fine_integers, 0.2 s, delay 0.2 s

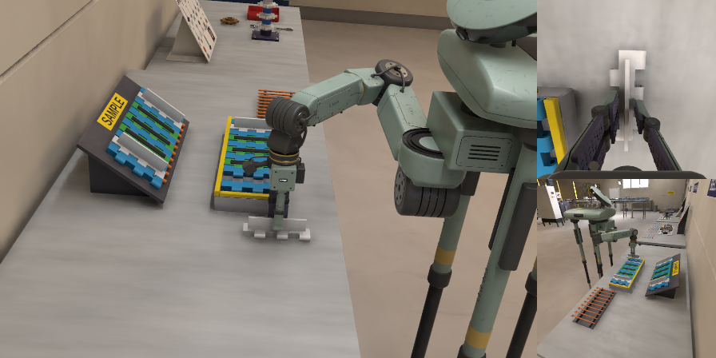R 514 -83 42, 0 0 -100, -4 100 0, 22. Base. Camera 572 1105 769, -2 -88 -47, -100 -1 7
51363,-8316,4169,-649,31399,-1,2175,0,0,0

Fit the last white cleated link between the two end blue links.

51393,-8328,3748,-634,31371,-21,2173,1,-25,-1
